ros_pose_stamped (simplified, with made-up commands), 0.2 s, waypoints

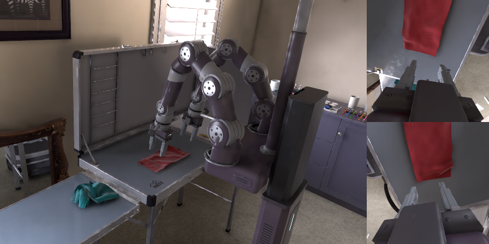R 412 -123 894, 15 4 -99, 99 -1 15, 53. L 406 129 903, 15 -4 -99, -99 -1 -15, 53. Base. Camera -389 1166 1580, 51 -78 -37, -81 -58 11
right_pose: {position: {x: 0.4123, y: -0.1226, z: 0.8942}, orientation: {x: 0.707, y: 0.703, z: 0.067, w: 0.037}}
right_gripper: {position: 0.0532}
left_pose: {position: {x: 0.4064, y: 0.1287, z: 0.9034}, orientation: {x: -0.706, y: 0.704, z: -0.068, w: 0.038}}
left_gripper: {position: 0.0533}
base: {forward: 0.0000, left: 0.0000, turn_left: 0.000}

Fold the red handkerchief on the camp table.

right_pose: {position: {x: 0.4327, y: -0.1240, z: 0.8968}, orientation: {x: 0.708, y: 0.705, z: 0.029, w: 0.019}}
left_pose: {position: {x: 0.4226, y: 0.1338, z: 0.9072}, orientation: {x: -0.710, y: 0.704, z: -0.029, w: 0.017}}
base: {forward: 0.0000, left: -0.0001, turn_left: 0.000}
